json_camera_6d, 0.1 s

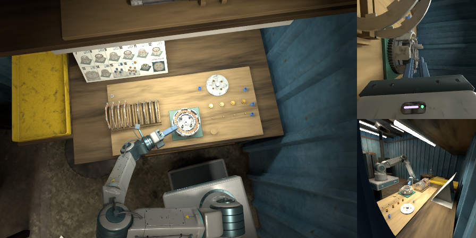R -18 41 1048, 85 -47 26, 14 -27 -95, 12. Base. Camera 1128, 0 -19 -98
{"arm": {"position": [-0.018, 0.041, 1.048], "rotation": [-0.514, -0.842, 0.163, 0.143, -0.272, -0.952], "gripper": 0.012}, "base": [0.000, 0.000, 0.000]}

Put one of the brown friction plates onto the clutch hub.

{"arm": {"position": [-0.022, 0.043, 1.046], "rotation": [-0.515, -0.842, 0.163, 0.142, -0.271, -0.952], "gripper": 0.017}, "base": [0.000, 0.000, 0.000]}
